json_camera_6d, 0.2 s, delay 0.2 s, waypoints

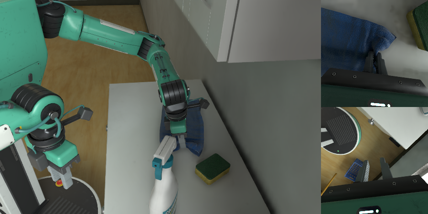R -228 166 606, -1 81 59, 84 33 -44, 28. L 77 125 902, 19 80 56, -4 58 -81, 8. Camera 645, 2 -81 -59
{"right": {"position": [-0.228, 0.166, 0.606], "rotation": [0.550, -0.489, 0.677, 0.835, 0.330, -0.440], "gripper": 0.028}, "left": {"position": [0.077, 0.125, 0.902], "rotation": [0.981, -0.129, -0.145, -0.044, 0.580, -0.813], "gripper": 0.008}}

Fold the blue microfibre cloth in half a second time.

{"right": {"position": [-0.228, 0.166, 0.607], "rotation": [0.550, -0.489, 0.678, 0.835, 0.330, -0.440], "gripper": 0.028}, "left": {"position": [0.077, 0.122, 0.906], "rotation": [0.981, -0.120, -0.154, -0.056, 0.580, -0.813], "gripper": 0.007}}
